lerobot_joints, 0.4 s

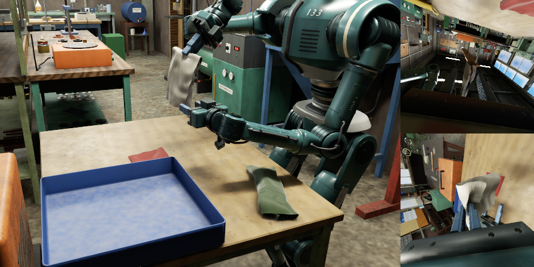R joints 82 33 -67 128 48 -99 147, 468 -71 337, 73 13 -68, -60 -38 -71, 9. L joints 15 -1 -8 91 86 -72 107, 474 -31 182, 17 -99 0, 99 17 0, 45. Torso joints 435. Base. Camera 873 958 518, -37 -85 -37, -92 40 2
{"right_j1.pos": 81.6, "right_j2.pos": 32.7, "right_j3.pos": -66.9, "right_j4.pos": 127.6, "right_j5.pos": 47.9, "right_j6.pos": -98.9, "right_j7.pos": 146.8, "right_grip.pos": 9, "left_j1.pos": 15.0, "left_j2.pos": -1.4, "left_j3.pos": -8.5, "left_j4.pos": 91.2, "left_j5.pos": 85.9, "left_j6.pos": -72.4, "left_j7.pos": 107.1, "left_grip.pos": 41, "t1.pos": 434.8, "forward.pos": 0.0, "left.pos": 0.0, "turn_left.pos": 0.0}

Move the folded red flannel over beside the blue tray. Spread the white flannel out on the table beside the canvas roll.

{"right_j1.pos": 81.6, "right_j2.pos": 32.7, "right_j3.pos": -66.8, "right_j4.pos": 127.6, "right_j5.pos": 47.9, "right_j6.pos": -98.9, "right_j7.pos": 146.8, "right_grip.pos": 7, "left_j1.pos": 14.8, "left_j2.pos": -1.6, "left_j3.pos": -8.6, "left_j4.pos": 91.5, "left_j5.pos": 85.5, "left_j6.pos": -71.9, "left_j7.pos": 107.3, "left_grip.pos": 41, "t1.pos": 434.8, "forward.pos": 0.2, "left.pos": 0.0, "turn_left.pos": 0.0}
